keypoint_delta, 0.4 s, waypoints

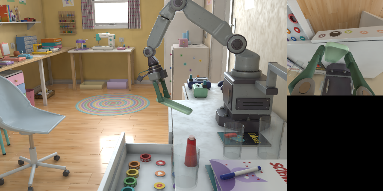R 87 342 1205, 29 94 -17, 45 2 89, 58. Camera 452, 0 27 96, 100 2 0

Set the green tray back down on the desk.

R547561599521478476535476436
